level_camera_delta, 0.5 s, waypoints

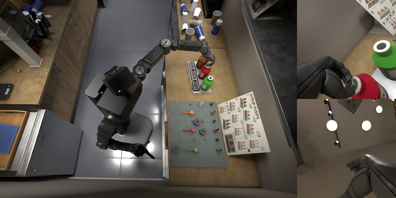R -12 903 76, 65 -57 -50, -51 -82 26, 81, tips 13 -10 103, 18 89 104, 3 90 105, -11 90 102, -24 88 86. L 498 1088 820, 0 100 0, -98 0 21, 14, tips 12 -24 104, 20 -51 105, 5 -50 106, -9 -36 47, -18 -35 43. Base. Camera 1275, -1 91 42, 100 1 0

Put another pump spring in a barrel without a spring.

R500500500t500500500i500500500m500500500r500500500l500500500 L500503500500500500486t502491498i499505498m500506498r500500500l501501500
